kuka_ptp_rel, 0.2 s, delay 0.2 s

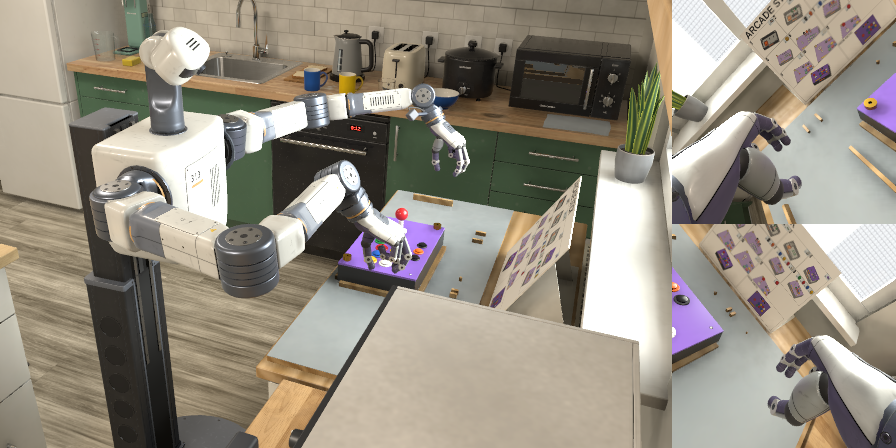R joints 93 23 -87 107 59 -81 71, 538 16 187, 0 -1 -100, 96 27 0, 35, tips 15 22 124, 23 72 126, 6 72 125, -10 41 66, -21 39 60. L joints 83 74 -72 58 102 -67 -34, 579 615 188, 0 0 -100, -97 25 0, 44, tips 15 -17 124, 24 -77 125, 6 -76 125, -10 -41 66, -21 -39 60. Torso joints 703. Camera 795 -1181 897, -26 85 -45, 95 31 2

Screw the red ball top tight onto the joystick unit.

END
